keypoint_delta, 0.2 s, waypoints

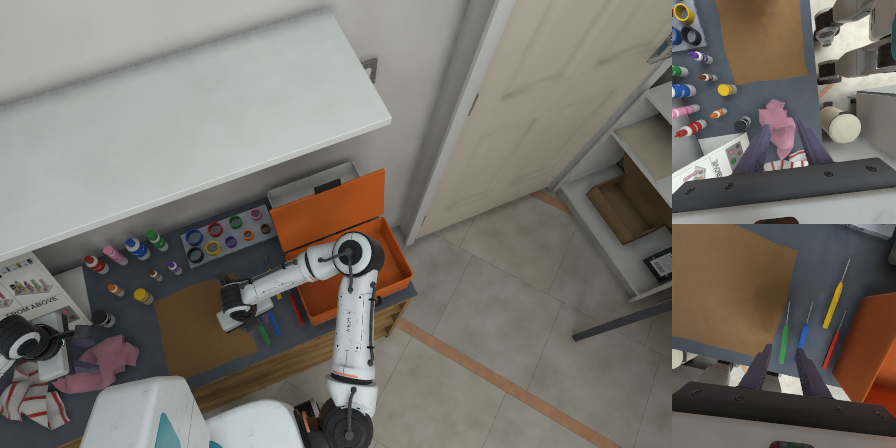R -223 1204 239, 1 100 0, 87 0 48, 44. L -580 1063 135, 0 100 0, 37 0 -93, 50. Base. Camera 1281, 0 91 40, 100 1 0

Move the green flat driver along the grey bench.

R499519501519500511482500491 L500500500 B500500500
